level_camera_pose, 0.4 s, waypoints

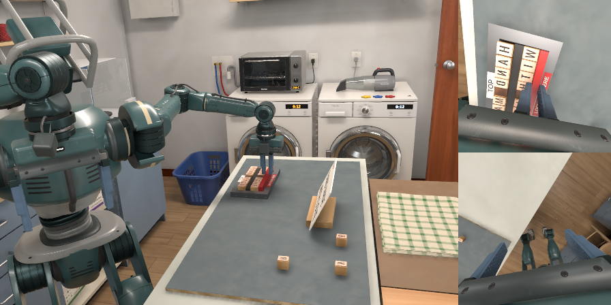R -267 282 584, 0 100 0, -87 0 -50, 110. L 96 543 1348, 0 100 1, 96 1 -28, 13. Base. Camera 1456, -2 33 94, 100 7 0
R433570396500600500413500450110 L524636587500600501596501472013 B500500500

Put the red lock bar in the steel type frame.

L524636587499600500596501472028
